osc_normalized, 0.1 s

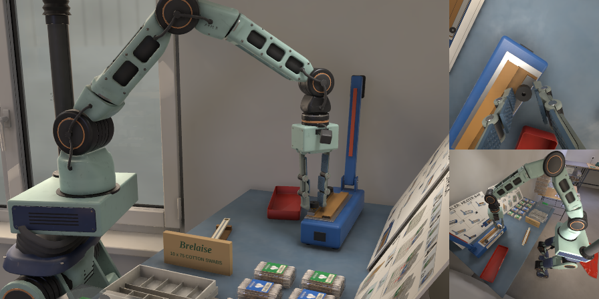R 571 67 103, 0 -1 -100, -87 -49 0, 33. Base. Camera 512 -1081 463, -13 97 -20, 99 13 -1

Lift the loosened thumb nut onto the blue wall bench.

[0.000, 0.000, 0.000, 0.008, -0.008, -0.334, 0.52, 0.000, 0.000, 0.000]
